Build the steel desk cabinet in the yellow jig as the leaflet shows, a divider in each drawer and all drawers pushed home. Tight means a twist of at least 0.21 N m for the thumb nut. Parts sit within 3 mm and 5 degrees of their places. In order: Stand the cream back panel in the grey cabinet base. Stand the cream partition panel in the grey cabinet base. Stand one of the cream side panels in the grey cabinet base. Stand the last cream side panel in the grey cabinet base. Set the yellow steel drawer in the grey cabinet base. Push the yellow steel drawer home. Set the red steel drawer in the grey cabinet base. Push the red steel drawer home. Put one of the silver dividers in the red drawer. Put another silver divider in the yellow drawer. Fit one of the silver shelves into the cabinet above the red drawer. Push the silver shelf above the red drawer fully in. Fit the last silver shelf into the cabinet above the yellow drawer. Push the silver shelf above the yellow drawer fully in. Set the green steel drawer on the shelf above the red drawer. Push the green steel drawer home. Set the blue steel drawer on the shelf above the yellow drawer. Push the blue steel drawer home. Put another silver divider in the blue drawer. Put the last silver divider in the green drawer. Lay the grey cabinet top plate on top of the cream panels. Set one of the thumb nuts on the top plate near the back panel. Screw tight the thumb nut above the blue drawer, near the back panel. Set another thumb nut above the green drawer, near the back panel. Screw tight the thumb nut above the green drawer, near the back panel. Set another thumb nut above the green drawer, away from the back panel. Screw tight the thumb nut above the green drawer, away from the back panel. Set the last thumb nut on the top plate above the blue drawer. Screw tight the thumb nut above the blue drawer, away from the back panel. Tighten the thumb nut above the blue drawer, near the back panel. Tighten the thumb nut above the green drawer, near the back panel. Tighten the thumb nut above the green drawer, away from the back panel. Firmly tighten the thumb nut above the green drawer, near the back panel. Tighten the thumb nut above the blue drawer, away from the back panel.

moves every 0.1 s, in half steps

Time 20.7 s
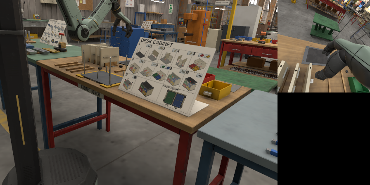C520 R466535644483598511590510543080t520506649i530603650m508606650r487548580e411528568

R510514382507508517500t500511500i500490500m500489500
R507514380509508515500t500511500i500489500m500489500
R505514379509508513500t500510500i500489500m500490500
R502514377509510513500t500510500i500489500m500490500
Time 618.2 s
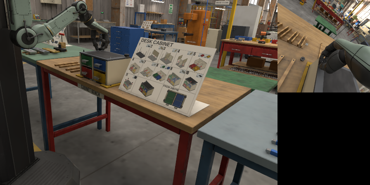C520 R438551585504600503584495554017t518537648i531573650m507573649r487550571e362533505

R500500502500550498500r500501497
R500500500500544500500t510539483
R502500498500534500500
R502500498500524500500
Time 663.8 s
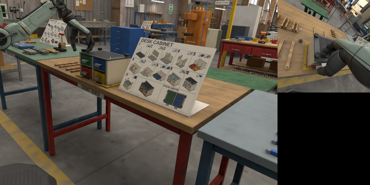C520 R418550555495600499595505530052t519520649i531592650m508591650r487548580e341533487

R514500548i499499500
R499500549m500501500
R495500527
Ri501501500
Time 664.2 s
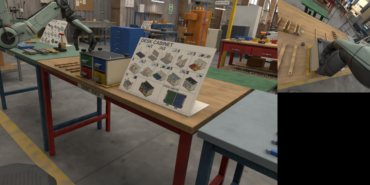C520 R418550563495600498595506530052t519521649i530591650m508592650r487548580e345532492

hold
hold
R500500502
hold
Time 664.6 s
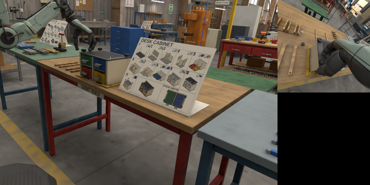C520 R418550563495600499595505530052t519521649i531592650m508592650r487548580e345532492

hold
hold
hold
hold
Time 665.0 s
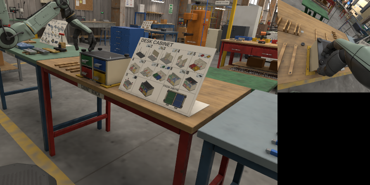C520 R418550563495600499595505530052t519521649i531592650m508592650r487548580e345532492

hold
R498506498504500489500t500504500i500496500m500496500
R497508496506500478500t500505500i500495500m500495500
Rt500505500i500495500m500495500
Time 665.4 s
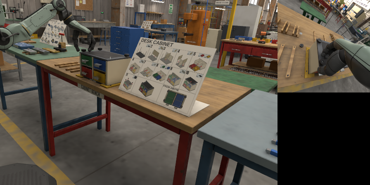C520 R418551563504600501595496530044t519524649i531588650m508588650r487548580e342533488

R498502498501500496500t500505500i500495500m500495500
Rt500504500i500495500m500495500
Rt500504500i500495500m500495500
Rt500505500i500495500m500495500
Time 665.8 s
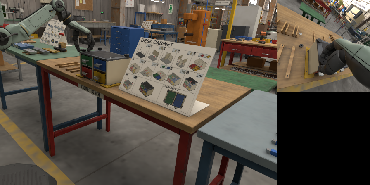C520 R418551563505600501595495530033t520529649i531581650m508582650r487548580e341533487

Rt500505500i500495500m500495500
Rt500505500i500495500m500495500
Rt500505500i500495500m500495500
Rt500505500i500495500m500495500
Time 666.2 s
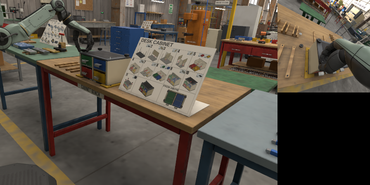C520 R418551563505600501595495530023t520534649i531576650m508576650r487548580e341533487

Rt500502500i500499500m500499500
Rt501517495i498493498m500494497r500501498
Rt503532488i497486495m499487494r500500496
Rt505542481i497480492m499482491
Rr500500496
